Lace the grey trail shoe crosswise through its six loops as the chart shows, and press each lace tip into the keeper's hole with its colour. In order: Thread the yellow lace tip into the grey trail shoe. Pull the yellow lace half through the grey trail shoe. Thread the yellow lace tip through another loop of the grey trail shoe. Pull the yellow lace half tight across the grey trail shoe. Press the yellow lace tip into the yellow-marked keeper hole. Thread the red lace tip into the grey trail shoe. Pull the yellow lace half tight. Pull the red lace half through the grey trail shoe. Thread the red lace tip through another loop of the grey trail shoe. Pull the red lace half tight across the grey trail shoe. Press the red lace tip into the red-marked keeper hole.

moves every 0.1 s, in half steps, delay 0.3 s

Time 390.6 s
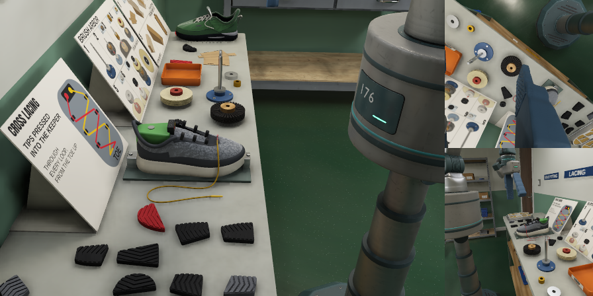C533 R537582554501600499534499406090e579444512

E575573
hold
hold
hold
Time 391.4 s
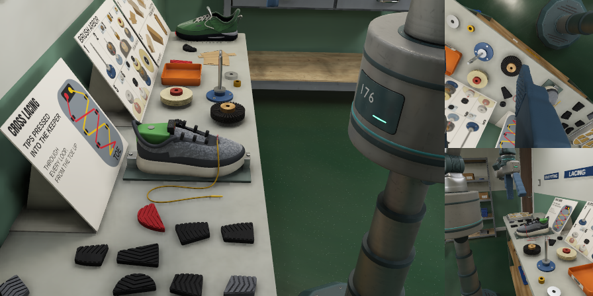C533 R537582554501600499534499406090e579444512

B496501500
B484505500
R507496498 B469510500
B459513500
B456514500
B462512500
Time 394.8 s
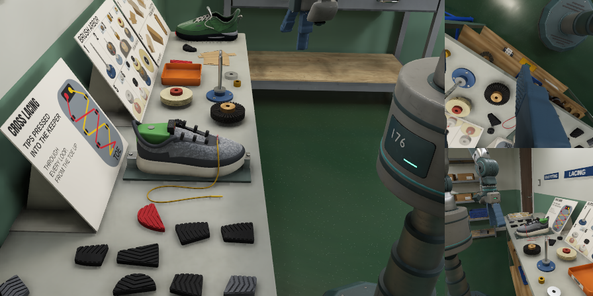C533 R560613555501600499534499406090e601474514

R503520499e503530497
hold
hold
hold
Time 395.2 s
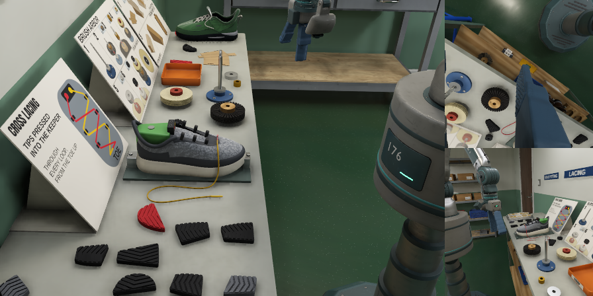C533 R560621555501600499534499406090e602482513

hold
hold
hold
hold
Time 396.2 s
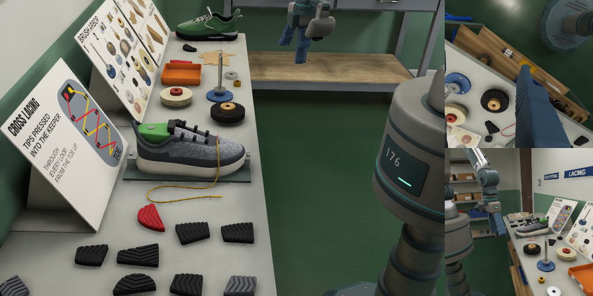C533 R560622555501600499534499406090e603484512

Re514522486
Re514524484
Re516526485
Re517528483
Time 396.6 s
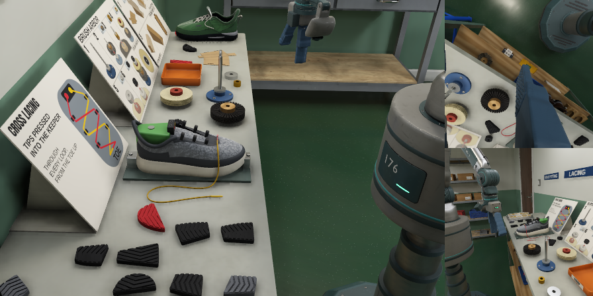C533 R560622555501600499534499406090e605487510

R503496499e517530483
Re517530483
Re516532485
Re514532484
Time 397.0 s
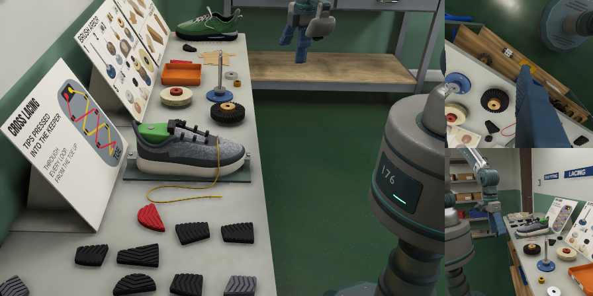C533 R560622555501600499534499406090e609493506

Re514532486
Re514532486
Re514534486
Re514536486
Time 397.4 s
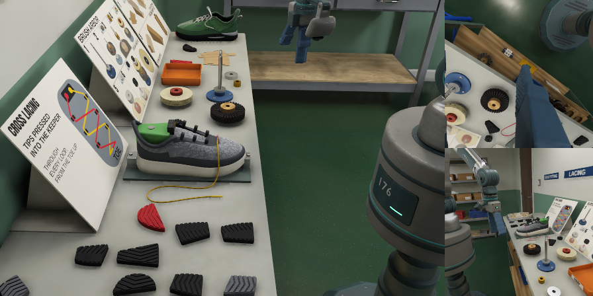C533 R560622555501600499534499406090e613499502

Re513536488
R503498499e513536488
Re510536489
Re510532491
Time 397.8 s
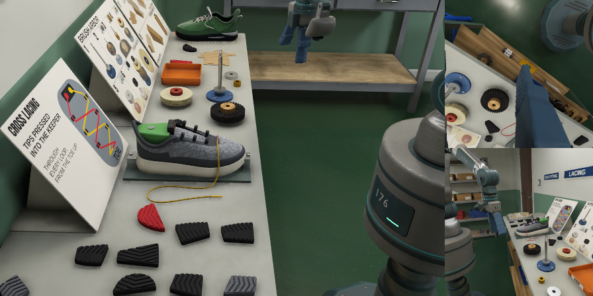C533 R560622555501600499534499406090e616506498

Re506524494
R503500499e504520495
Re503516497
hold
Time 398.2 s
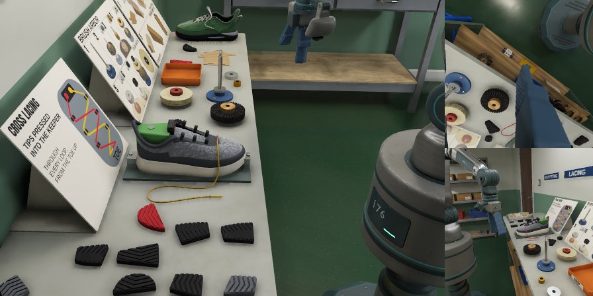C533 R560622555501600499534499406090e619514495

Re501508498
hold
hold
hold
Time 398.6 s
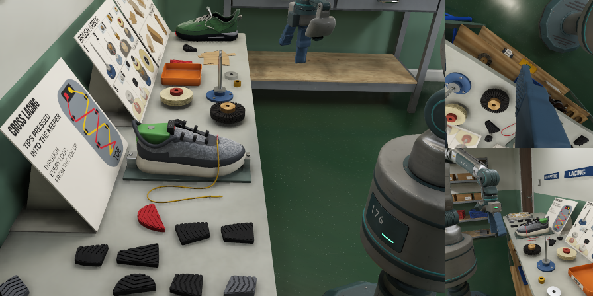C533 R560622555501600499534499406090e620517494

hold
R476498472500494500460
R450498446500486500460
R436496433500484500460
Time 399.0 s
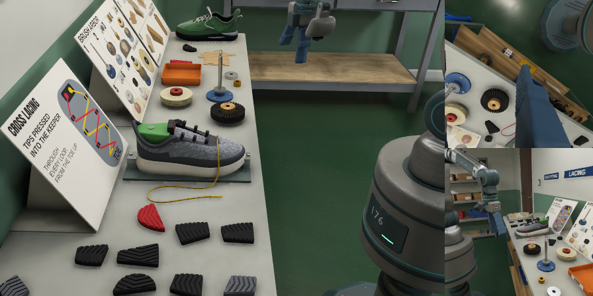C533 R560622555501600499534499406090e620518494

R436496434500484500460
R439496435499484502460
R439498434499482502460
R439498436499482502500
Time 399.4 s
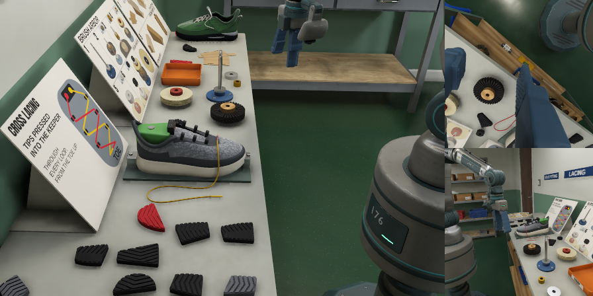C533 R551622546501600499542499409058e618518492

R438496435499484502500
R439496434499484502500
R437496435499484502500
R437496436499484502500
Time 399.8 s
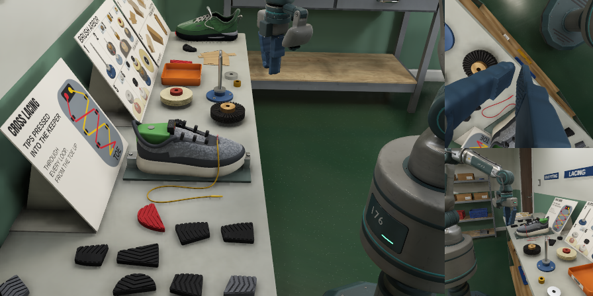C533 R538622532501600500553499415008e612519490

R438496436500484503500
R440498434500484503500
R441496434499484502500
R440496435499484501500
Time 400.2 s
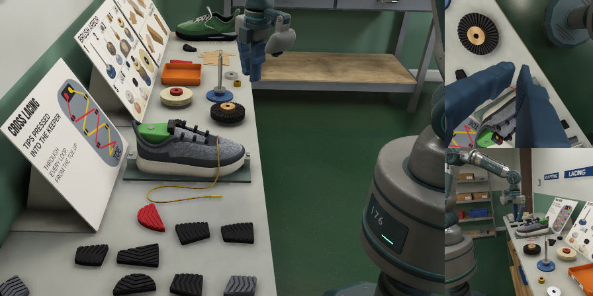C533 R524622518501600500563499422008e605521487

R439496436499484501500
R440496436499484501500
R437496435499482501500
R438498435500482503500
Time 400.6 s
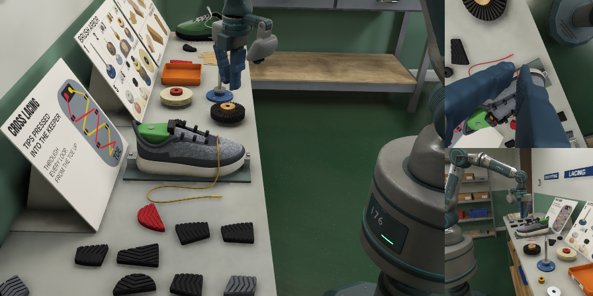C533 R510621505501600500572500430008e597524484

R440498435500484503500
R441496435498484501500
R444496439498486501500
R466498463501492502500
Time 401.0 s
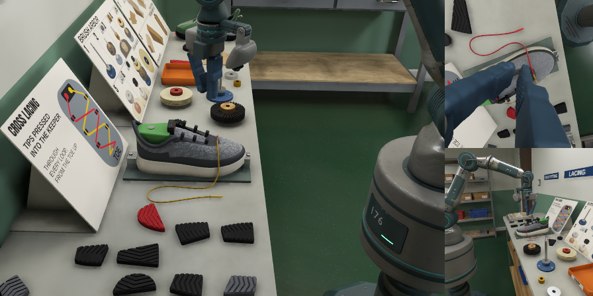C533 R496621491501600500580500440008e587529480

R490496488501496502500
hold
R504496500498500501500
hold
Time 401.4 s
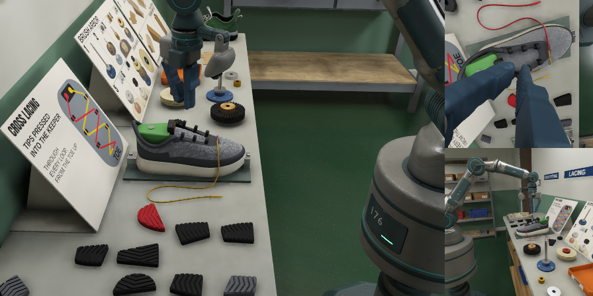C533 R485621479501600501585500448008e578535476

R505500492500498500503
R519506465500484500503
R532510432500468500503
R538512415501460502496
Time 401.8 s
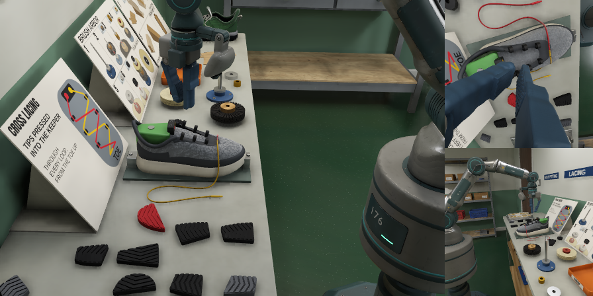C533 R485621479500600500586500448008e578535476

R539514416501458502500
R538518424500460500500
R533524431499462498500
R526534444498470498500
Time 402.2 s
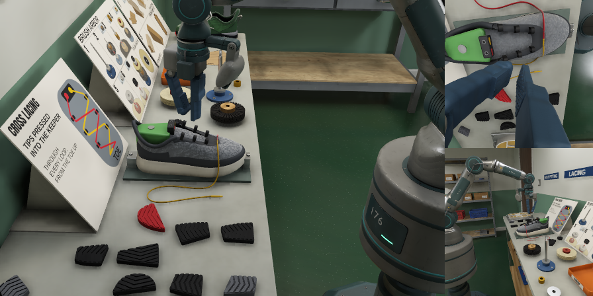C533 R490623467500600501594500466011e582532471

R519546459498482500500
R514560477500492500500
R509572488
R504576496
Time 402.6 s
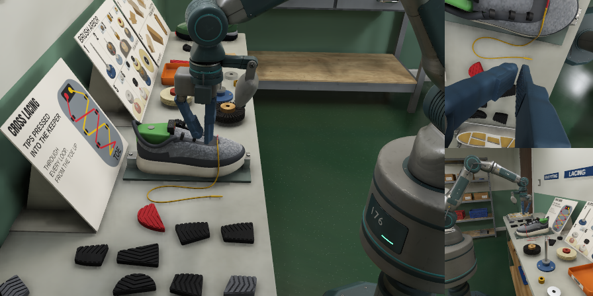C533 R497629453500600501600500493004e585530466

R502576500
R502576502
R502572500
R502542500
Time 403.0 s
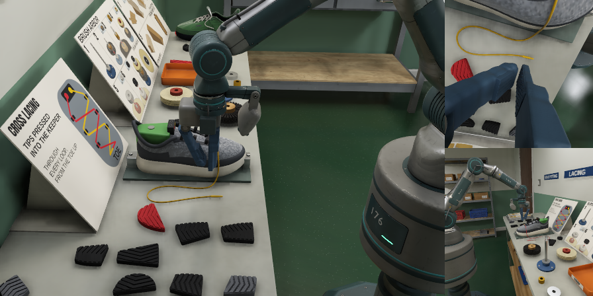C533 R499645449500600501600500497004e581533463

R502512500
hold
hold
hold
